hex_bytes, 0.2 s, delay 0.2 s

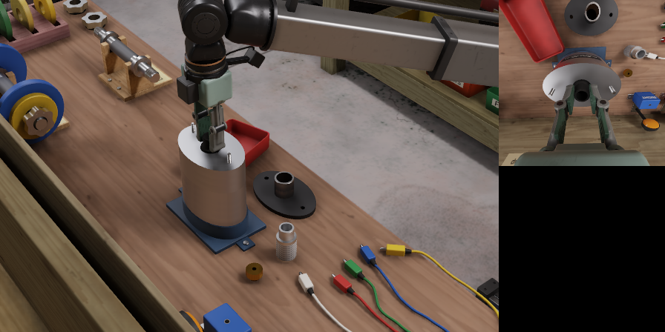R -82 830 1107, 0 100 0, 60 0 -80, 25. Camera 1011, -1 63 78, 100 2 0

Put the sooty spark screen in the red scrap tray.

7FF8026FF800800800C8C
